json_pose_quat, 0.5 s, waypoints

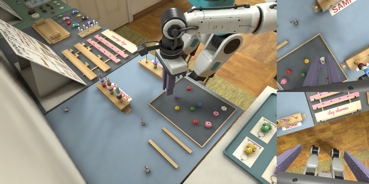R 367 69 262, 0 0 -100, 0 -100 0, 128. L 456 455 58, 1 0 -100, 1 -100 0, 18. Base. Camera 649 843 565, -13 -63 -77, -95 30 -8
{"right": {"position": [0.367, 0.069, 0.262], "rotation": [0.000, 1.000, 0.000, 0.001], "gripper": 0.128}, "left": {"position": [0.456, 0.455, 0.058], "rotation": [0.000, -1.000, -0.007, -0.003], "gripper": 0.018}, "base": [0.000, 0.000, 0.000]}

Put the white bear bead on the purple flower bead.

{"right": {"position": [0.367, 0.068, 0.262]}, "left": {"position": [0.451, 0.367, 0.097], "rotation": [0.002, -0.932, -0.362, 0.001], "gripper": 0.014}}
